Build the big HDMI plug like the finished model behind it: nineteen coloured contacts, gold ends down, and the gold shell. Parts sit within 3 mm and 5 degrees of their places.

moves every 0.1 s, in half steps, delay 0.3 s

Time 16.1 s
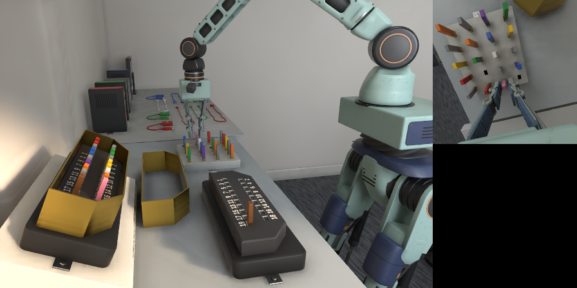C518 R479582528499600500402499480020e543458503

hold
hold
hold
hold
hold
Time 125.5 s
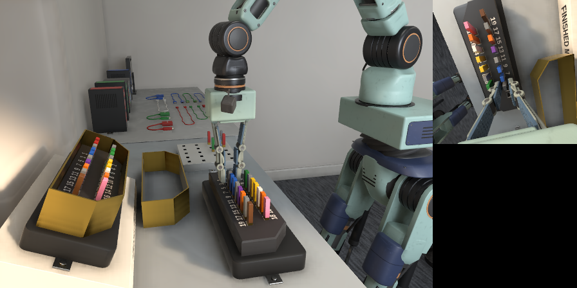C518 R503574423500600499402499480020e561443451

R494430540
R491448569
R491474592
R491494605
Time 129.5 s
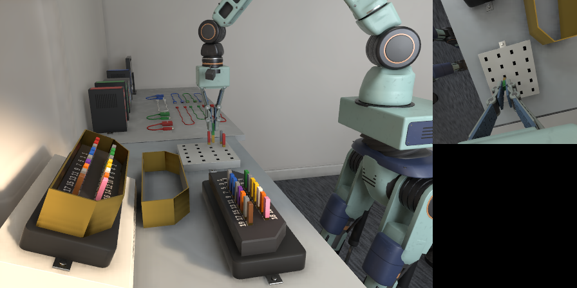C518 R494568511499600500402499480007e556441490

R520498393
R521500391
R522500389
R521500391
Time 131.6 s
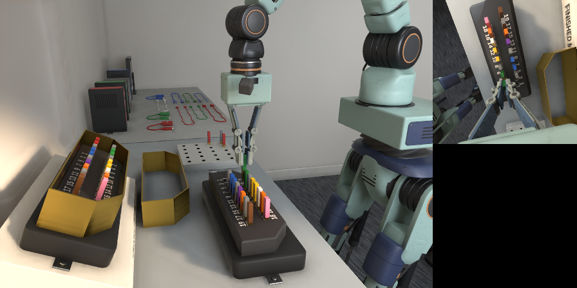C518 R512566427499600499402499480007e569436456

R500528500
R500516500500500500513
R500506500
hold
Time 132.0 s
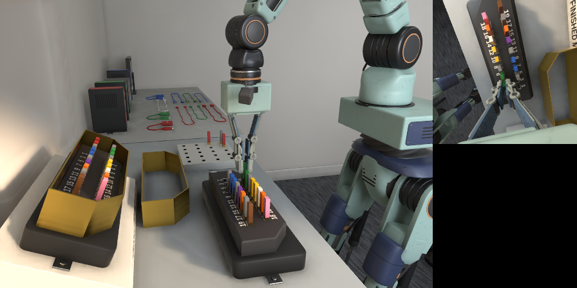C518 R512571427499600499402499480007e566438455

hold
hold
hold
hold
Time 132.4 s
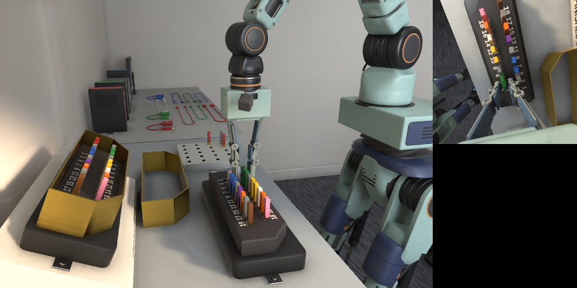C518 R512574427499600499402499480020e565439454

R500478500
R501452504
R498430523
R497426546
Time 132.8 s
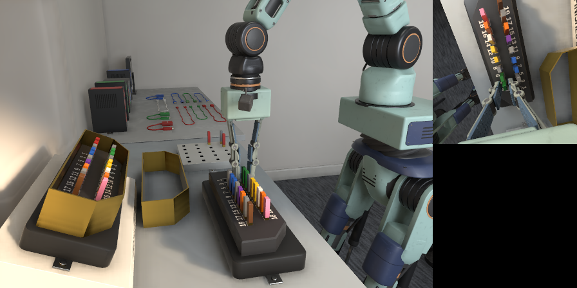C518 R512574427499600499402499480020e565439454

R493448576
R491478599
R490498607e507490534
R491504611e501494532
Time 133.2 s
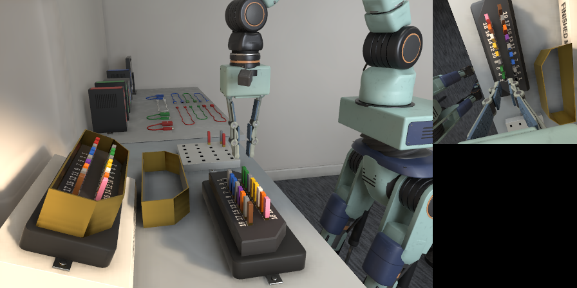C518 R511562431499600499402499480020e572433460

R491506611e497496533
R492506609
R492506609
R492506609
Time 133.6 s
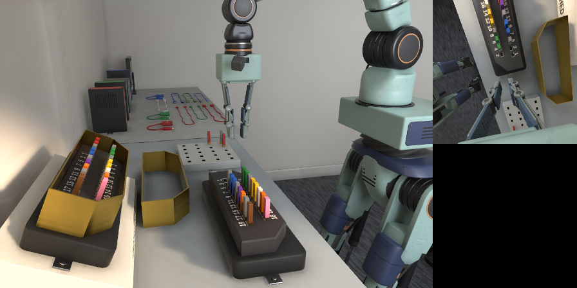C518 R509558455499600499402499480020e574430469

R489506611
R489506611
R490506609
R492508609
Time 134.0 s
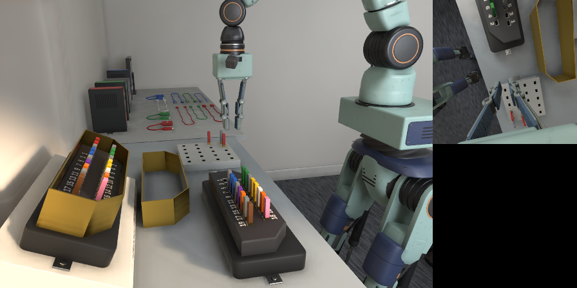C518 R507559479499600499402499480020e572431477

R491512611
R491522605
R493544582
R495564557e457534527
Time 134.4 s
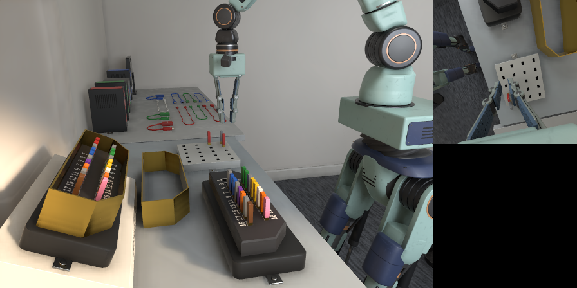C518 R505561501500600499402499480020e568433486

R496566528
R500560506
R501552498
R501542498
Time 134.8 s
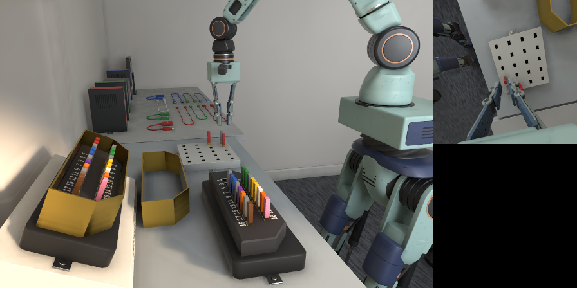C518 R502570522500600499402500480020e559440495

R500524500
hold
hold
R500498500499500502480
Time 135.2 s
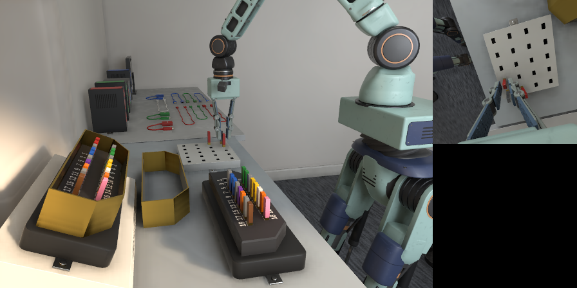C518 R502582523500600500402500480020e553445497

hold
R500500500500500500500
hold
hold
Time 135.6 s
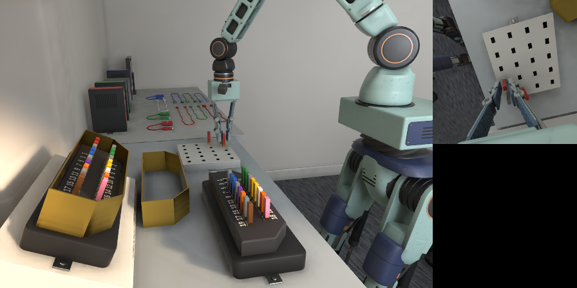C518 R502582523499600500402499480019e553445497

hold
R500498500
R500484500
R500464500
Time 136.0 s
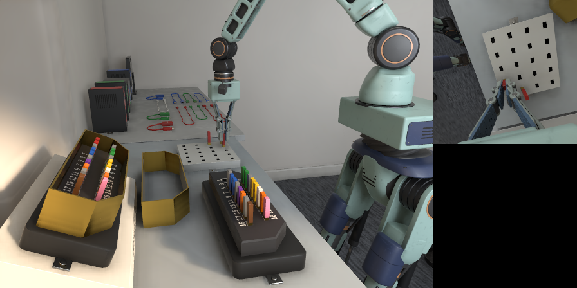C518 R502582523499600500402499480007e553445497

R500442500
R499428496
R499424472
R499430442
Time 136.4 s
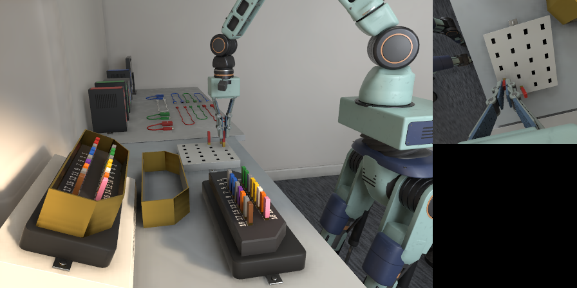C518 R502580523499600500402499480007e555443497

R500454415
R499482400
R498496391
R497500393e508494454
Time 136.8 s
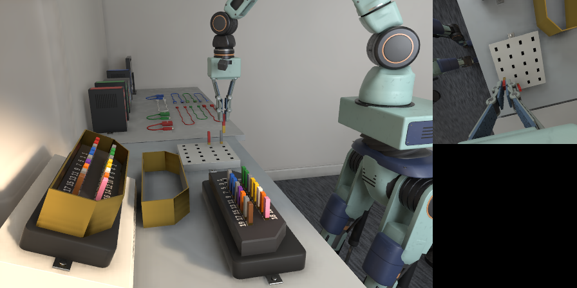C518 R502563517498600500402498480007e565435491

R499500392
R499500392
R500500390
R498500391
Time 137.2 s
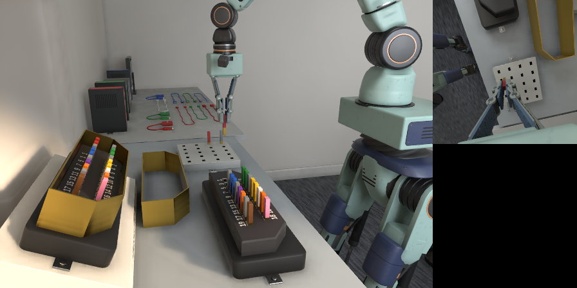C518 R502560497499600500402499480007e568433481

R498500391
R498500391
R498500391
R498502391
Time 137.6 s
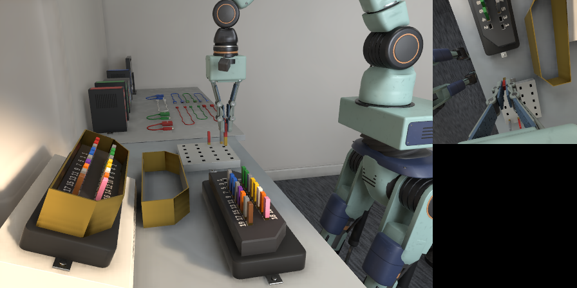C518 R502560470499600500402499480007e569433473

R499504394
R499508400
R498516425e488518460
R498526451
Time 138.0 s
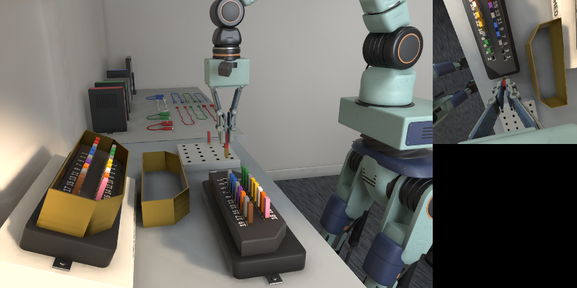C518 R502560447499600500402499480007e568434464

R500524477
R500518494
R500508500
hold
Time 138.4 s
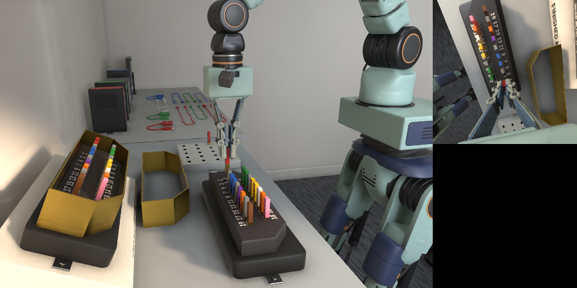C518 R502564429499600500402499480007e566438455

hold
R499506502
R500516500
R500528500
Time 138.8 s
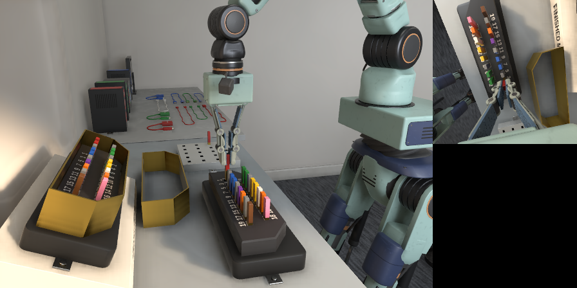C518 R502566428499600499402499480007e565439455

R500534500
R500530500
R500518500500500500513
hold
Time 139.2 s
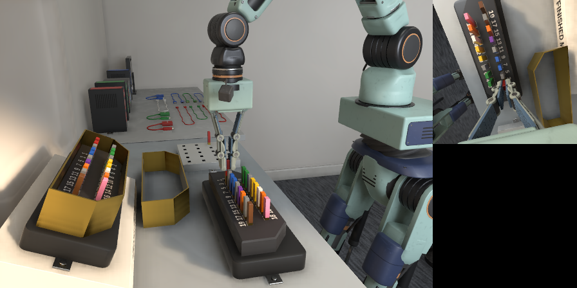C518 R502569428499600499402499480007e563441454

R500502500
hold
R500500500
hold
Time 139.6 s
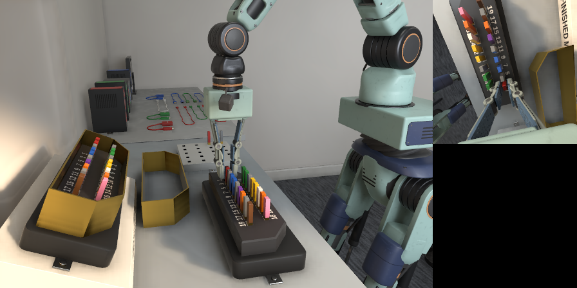C518 R502574428499600499402499480020e561443453

hold
hold
R500478500
R499454504
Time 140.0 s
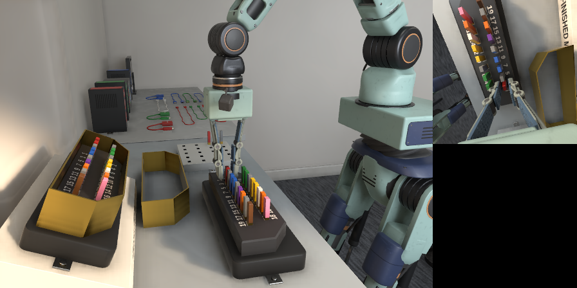C518 R502574428499600499402499480020e561443453

R500432519
R501426540
R500446572
R501476596
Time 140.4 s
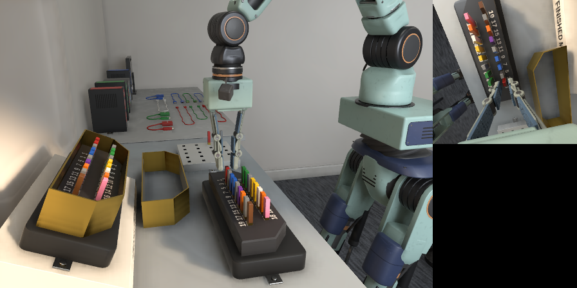C518 R502569429499600499402499480020e563440454

R499496606
R499504606
R499506606
R501506608e498496531
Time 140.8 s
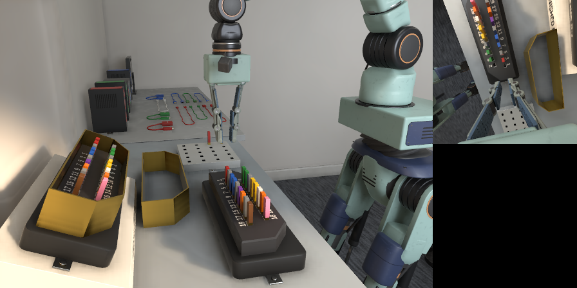C518 R502557446499600499402499480020e569434464

R501504608e496498530
R501504608e495500534
R499506608
R499506608
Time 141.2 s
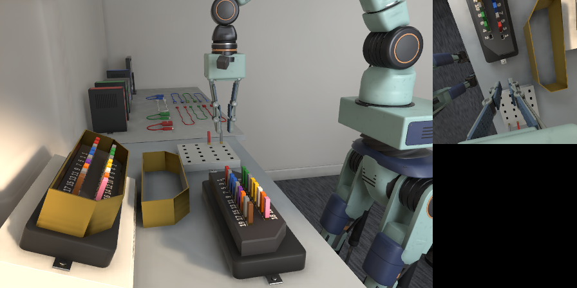C518 R502558467499600499402499480020e569432472

R499506608
R501506608
R501506608
R499506606
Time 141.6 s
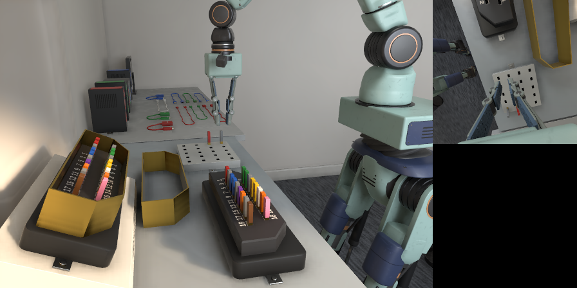C518 R501560494499600499402499480020e568433480

R499514606
R499524601
R501544577
R499562551e463534527
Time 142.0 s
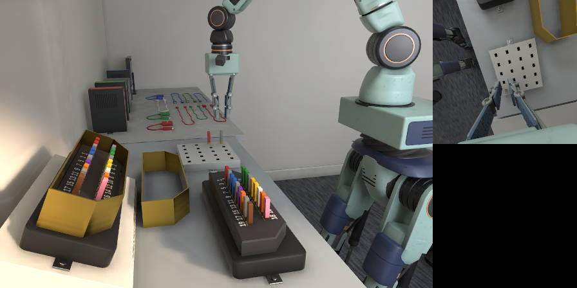C518 R501561514499600499402499480020e564435490

R500568523
R500560506
R500550500
R498540499
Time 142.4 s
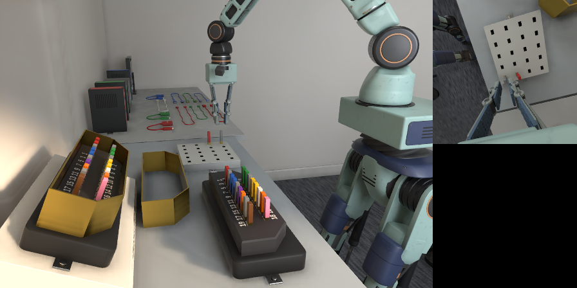C518 R501570532500600499402499480020e557442499

R498522499
R500506500
hold
hold
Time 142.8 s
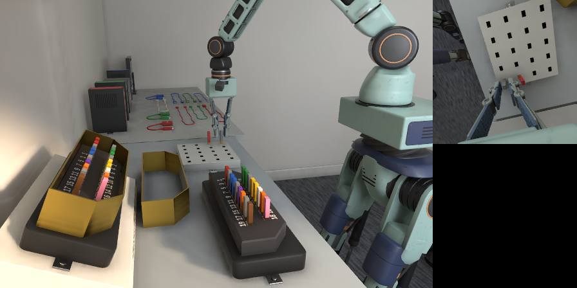C518 R500582533500600500402499480020e552448502

R500500500500500500480
hold
hold
hold
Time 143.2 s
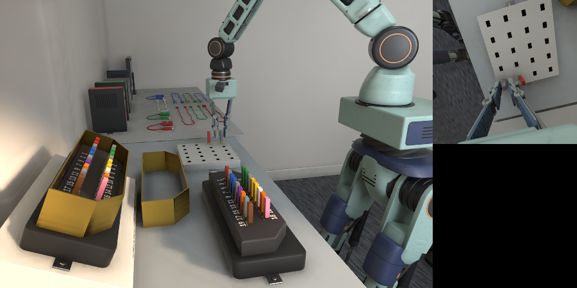C518 R500582533499600500402499480020e552448502

hold
hold
R500496500
R500484500
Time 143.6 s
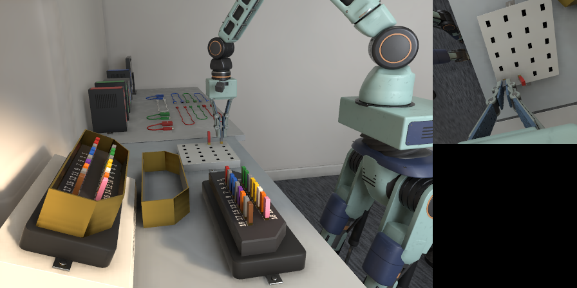C518 R500582533499600500402499480007e552448502

R500468500
R500448500
R501434496
R502426475
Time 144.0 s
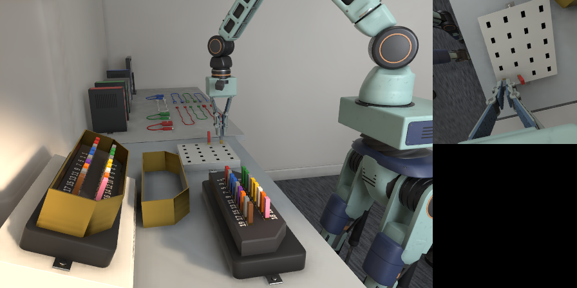C518 R500580533499600500402499480007e552447502

R504428451
R507452426
R509476408
R508494399e519482452
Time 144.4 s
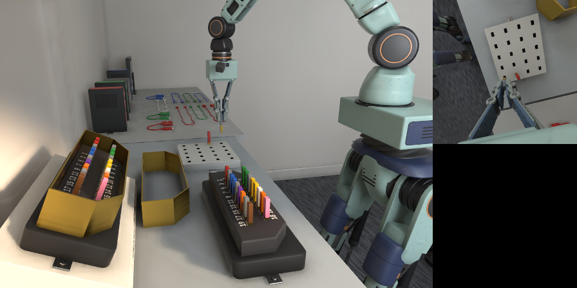C518 R501565529499600500402499480007e559440498

R508498397
R508500397
R509500400
R510500398
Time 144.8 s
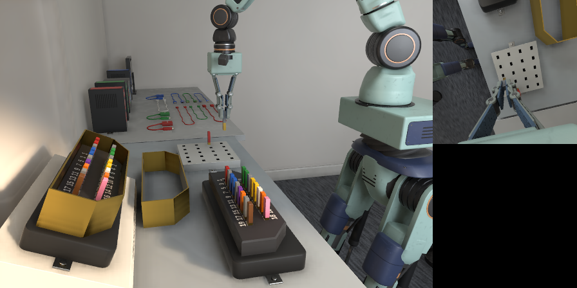C518 R503560509499600500402499480007e566434488

R508500397
R508500397
R508500399
R509500400
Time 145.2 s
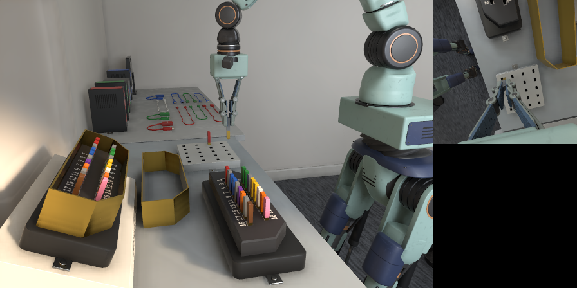C518 R505560489499600500402499480007e570431480

R509500400
R508500397
R508500397
R507504401e500508458
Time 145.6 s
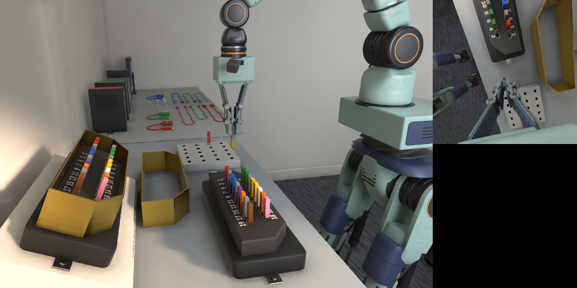C518 R508560464499600500402499480007e572431472

R509508408
R505518430
R504524457
R501524479
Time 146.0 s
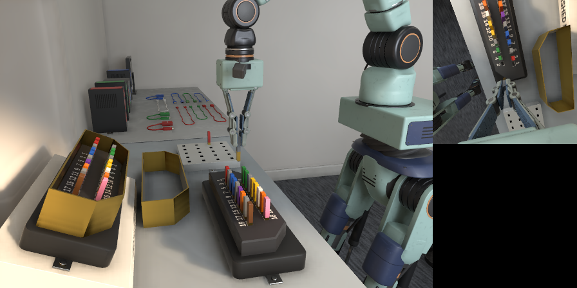C518 R509561444499600500402499480007e573432464

R500516494
R500510500
hold
hold
